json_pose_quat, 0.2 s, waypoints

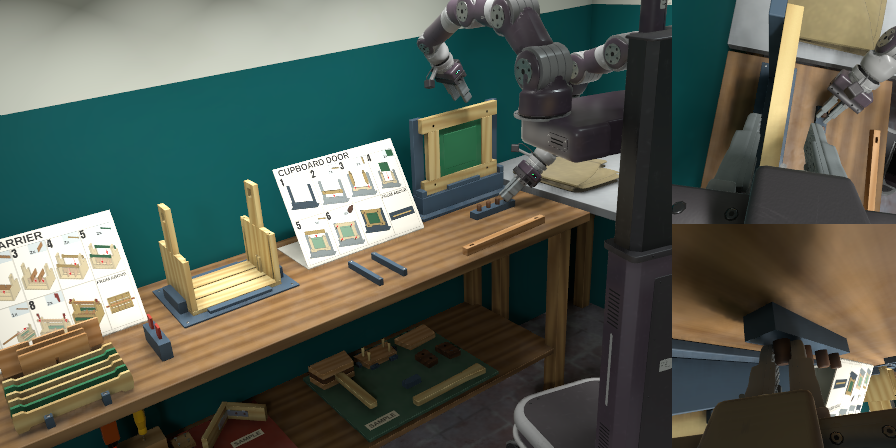R 513 15 41, 19 69 -70, -97 26 0, 14. L 620 112 363, 15 -52 -84, -97 -26 -1, 42. Base. Camera -1279 1090 832, 89 -25 -38, -30 -95 -9
{"right": {"position": [0.513, 0.015, 0.041], "rotation": [0.308, -0.562, 0.731, 0.235], "gripper": 0.014}, "left": {"position": [0.620, 0.112, 0.363], "rotation": [0.166, 0.761, -0.585, 0.224], "gripper": 0.042}, "base": [0.000, 0.000, 0.000]}

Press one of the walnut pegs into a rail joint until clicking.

{"right": {"position": [0.513, 0.015, 0.040], "rotation": [0.306, -0.562, 0.732, 0.235], "gripper": 0.000}}
